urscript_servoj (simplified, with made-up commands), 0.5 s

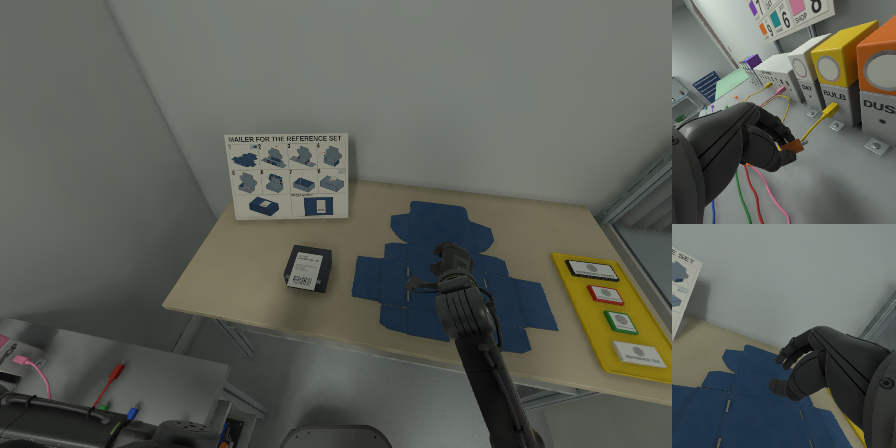R joints -11 15 -10 133 -24 -64 54, 467 -231 1015, 52 2 -85, 76 -48 45, 21, tips 12 23 104, 20 56 105, 5 56 105, -8 33 55, -18 33 50. L joints 8 -1 79 110 -48 -81 73, 83 617 926, -2 31 -95, 89 -43 -16, 7, tips 12 -29 104, 20 -48 105, 6 -50 105, -9 -36 47, -18 -35 43. Torso joints 844. Base. Head 0 48. Camera 130 0 1513, 67 0 -74, 0 -100 0
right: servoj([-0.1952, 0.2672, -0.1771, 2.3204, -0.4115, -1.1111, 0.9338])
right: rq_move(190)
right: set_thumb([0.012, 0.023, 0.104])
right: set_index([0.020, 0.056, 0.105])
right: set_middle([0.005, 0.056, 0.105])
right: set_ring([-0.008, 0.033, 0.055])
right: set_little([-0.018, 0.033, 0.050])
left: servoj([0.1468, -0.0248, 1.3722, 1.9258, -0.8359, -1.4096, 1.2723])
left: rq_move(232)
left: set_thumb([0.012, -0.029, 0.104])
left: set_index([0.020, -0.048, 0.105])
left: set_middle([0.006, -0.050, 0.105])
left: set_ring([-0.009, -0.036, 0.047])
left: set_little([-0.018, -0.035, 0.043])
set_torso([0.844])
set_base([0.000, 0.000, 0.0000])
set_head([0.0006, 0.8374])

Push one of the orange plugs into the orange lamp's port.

right: servoj([-0.1976, 0.2678, -0.1764, 2.3213, -0.4117, -1.1094, 0.9348])
right: rq_move(189)
right: set_thumb([0.012, 0.022, 0.104])
right: set_middle([0.005, 0.056, 0.104])
right: set_little([-0.018, 0.032, 0.050])
left: servoj([0.5392, 0.1038, 1.5135, 1.7028, -1.1173, -1.4001, 1.3783])
left: rq_move(255)
left: set_thumb([0.016, -0.053, 0.094])
left: set_index([0.018, -0.036, 0.100])
left: set_middle([0.005, -0.039, 0.100])
left: set_ring([-0.009, -0.037, 0.047])
left: set_little([-0.018, -0.035, 0.044])
